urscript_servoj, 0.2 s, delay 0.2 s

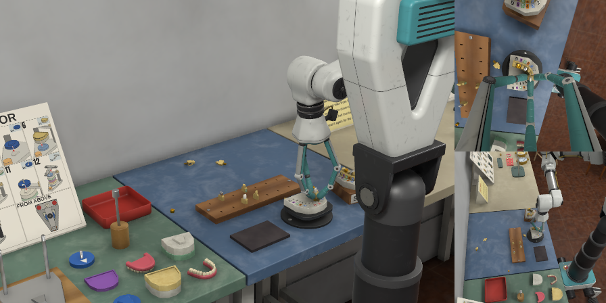R joints 64 47 -104 131 55 -83 -72, 363 -144 70, -1 -8 -100, -95 31 -1, 7, tips 0 -13 199, 11 8 199, -3 2 199. Torso joints 514. Base. Camera -753 878 869, 74 -52 -42, -58 -82 -1
servoj([1.1190, 0.8195, -1.8175, 2.2907, 0.9565, -1.4517, -1.2487])
rq_move(244)
set_thumb([0.000, -0.013, 0.199])
set_index([0.011, 0.008, 0.199])
set_middle([-0.003, 0.002, 0.199])
set_torso([0.514])
set_base([0.000, 0.000, 0.0000])

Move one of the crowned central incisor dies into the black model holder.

servoj([1.1139, 0.8220, -1.8211, 2.2845, 0.9477, -1.4447, -1.2535])
rq_move(255)
set_thumb([0.000, -0.008, 0.197])
set_index([0.004, 0.002, 0.196])
set_middle([0.000, 0.001, 0.197])
set_base([0.000, 0.000, -0.0001])
